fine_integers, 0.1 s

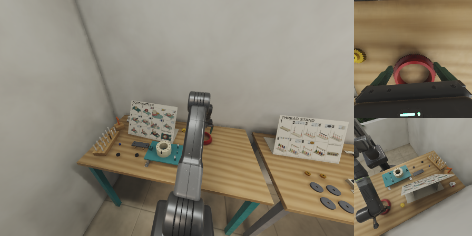R 730 -142 868, 0 1 -100, -4 -100 -1, 110. Base. Camera -79 8 1562, 82 8 -57, 10 -100 0
72989,-14208,86850,-31341,695,-7,11000,0,0,0

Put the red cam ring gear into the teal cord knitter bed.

72876,-14260,85464,-31342,714,-12,11000,-10,20,1
